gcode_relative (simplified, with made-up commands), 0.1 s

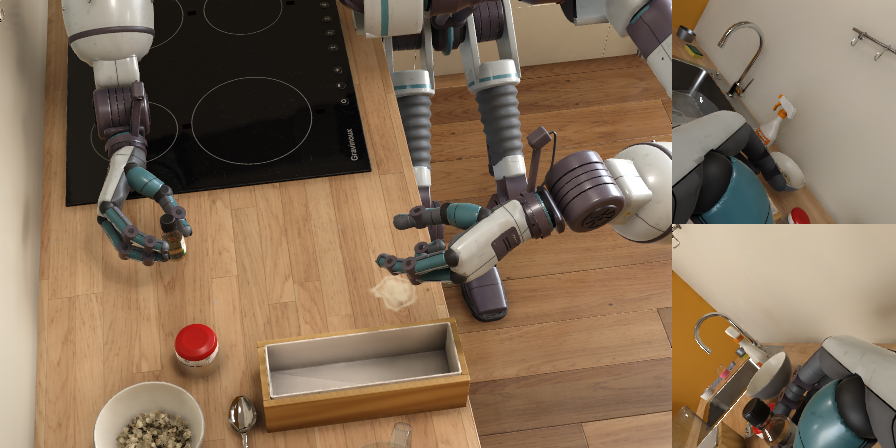R 534 -584 98, 73 65 -24, 66 -75 0, 26, tips 22 33 153, 31 79 154, 5 80 155. L 702 -269 242, -44 -83 -35, -88 47 0, 29, tips 22 -24 153, 22 -92 155, 8 -54 93. Camera 1589 -457 1418, -62 7 -78, 14 99 -2

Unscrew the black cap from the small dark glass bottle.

T1 G91 G1 X11.1 Y18.7 Z4.9 A0.0 B-0.2 C3.2 S11.1
T2 G91 G1 X-0.1 Y-0.3 Z0.0 A0.0 B0.0 C0.0 S29.3
